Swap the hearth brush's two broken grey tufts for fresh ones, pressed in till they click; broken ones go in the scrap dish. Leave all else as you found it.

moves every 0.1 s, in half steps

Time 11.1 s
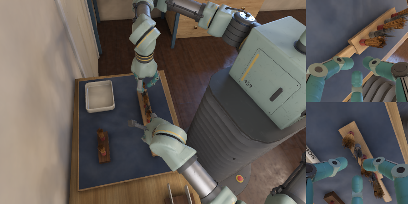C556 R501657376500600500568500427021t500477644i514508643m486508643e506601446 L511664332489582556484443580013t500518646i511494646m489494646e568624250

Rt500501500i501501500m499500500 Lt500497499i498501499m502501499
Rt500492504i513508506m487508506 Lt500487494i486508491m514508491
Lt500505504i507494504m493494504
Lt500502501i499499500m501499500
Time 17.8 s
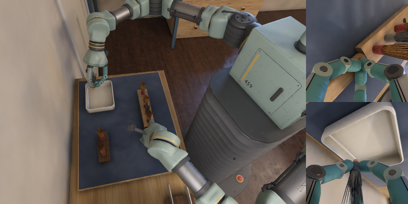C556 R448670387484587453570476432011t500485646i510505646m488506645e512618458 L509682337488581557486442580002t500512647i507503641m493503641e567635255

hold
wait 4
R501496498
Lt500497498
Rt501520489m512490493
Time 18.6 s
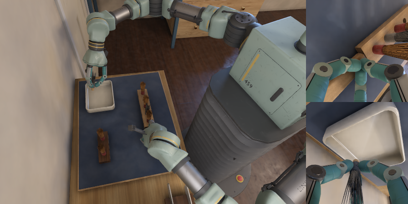C556 R447670387484587452570476433011t500485646i510505646m488506645e512618458 L509682337488581557486442580002t500512647i507503641m493503641e567635255

hold
R503498499
hold
hold
R500510496
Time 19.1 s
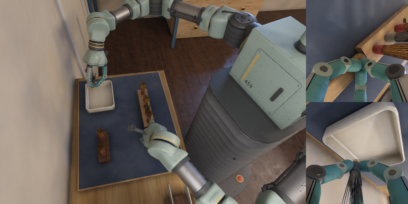C556 R448670387484587453570476433011t500485646i510505646m487506646e512618458 L509682337488581557486442580002t500512647i507503641m493503641e567635255

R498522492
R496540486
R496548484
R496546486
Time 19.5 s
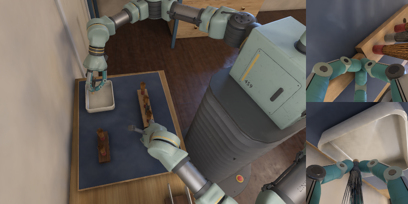C556 R447675385484587452570476433011t500485646i510505646m487506646e512620457 L509682337488581557486442580003t500512647i507503641m493503641e567635255

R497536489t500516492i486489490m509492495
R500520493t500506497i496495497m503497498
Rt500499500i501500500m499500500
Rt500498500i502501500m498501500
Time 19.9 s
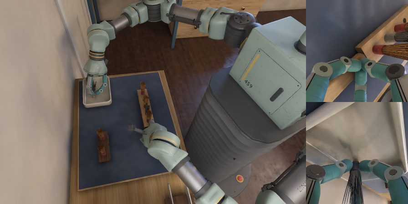C556 R447680384484587452570476433014t500483647i511506647m486507646e511622455 L509682337488581557486442580002t500512647i507503641m493503641e567635255

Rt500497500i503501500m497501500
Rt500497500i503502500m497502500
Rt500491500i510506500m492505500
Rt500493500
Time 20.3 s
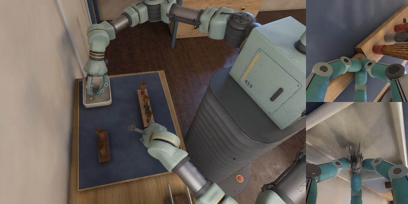C556 R447680384484587453570476433027t500476647i517510646m481510646e511622455 L509682337488581557486442580002t500512647i507503641m493503641e567635255

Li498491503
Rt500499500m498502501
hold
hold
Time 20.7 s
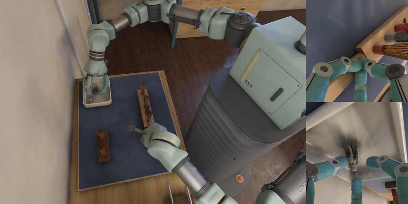C556 R447680384484587453570476433035t500474647i522513646m477512647e511622455 L509682337488581557486442580003t500512647i507503641m493503641e567635255

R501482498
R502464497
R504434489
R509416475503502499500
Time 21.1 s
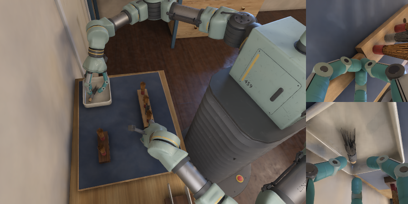C556 R447674383484587452570476433036t500474647i522513646m477512647e511620456 L509682337488581557486442580003t500512647i507503641m493503641e567635255

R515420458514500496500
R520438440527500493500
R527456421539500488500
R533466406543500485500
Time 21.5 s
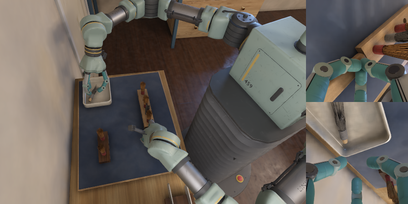C556 R449665376487592462569481430036t500474647i522513646m477512647e506613448 L509682337488581557486442580003t500512647i507503641m493503641e567635255

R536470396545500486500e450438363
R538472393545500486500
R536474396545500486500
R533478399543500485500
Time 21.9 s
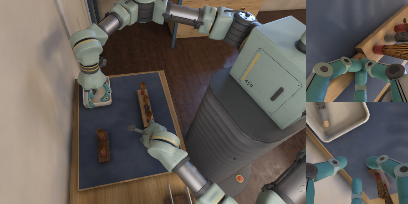C556 R456661358496599489568495427036t500474647i522513646m477512647e499604426 L509682337488581557486442580003t500513647i507503641m493504641e567635255

R531484393531500490500
R532488384517500494500
R530494383
R528498391
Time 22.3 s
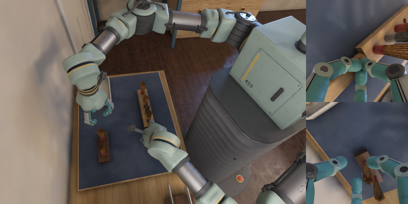C556 R461659340500600500568500426036t500474647i522513646m477512647e498599403 L509682337488581557486441580003t500513647i507503641m493504641e567635255

R520500412
R515500437
R508500466
hold
